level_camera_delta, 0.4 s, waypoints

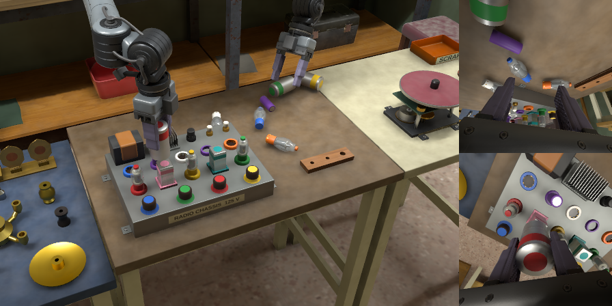R -142 692 883, 1 100 0, 38 -1 93, 44. L 171 765 1245, -26 83 -49, 78 -12 -62, 61. Base. Camera 880, 1 64 77, 100 -2 0

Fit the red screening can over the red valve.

R450520470500500500490 L520520590538513474500 B500499500
